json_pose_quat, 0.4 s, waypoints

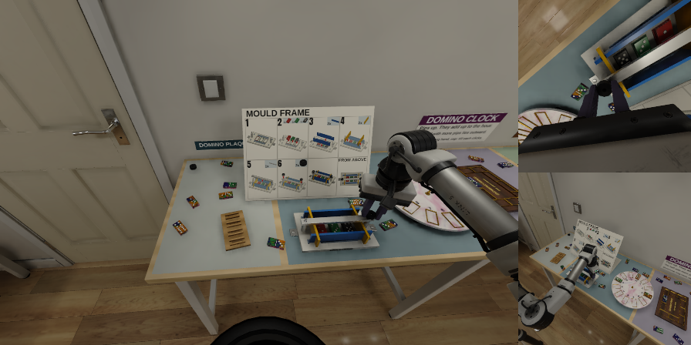R 637 -267 923, 1 0 -100, 19 98 0, 24. Base. Head 6 41. Camera 254 8 1386, 75 8 -66, 10 -99 0
{"arm": {"position": [0.637, -0.267, 0.923], "rotation": [0.003, 0.095, 0.995, -0.001], "gripper": 0.024}, "base": [0.000, 0.000, 0.000], "head": [0.101, 0.722]}

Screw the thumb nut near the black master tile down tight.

{"arm": {"rotation": [0.002, 0.328, 0.945, -0.002], "gripper": 0.018}}
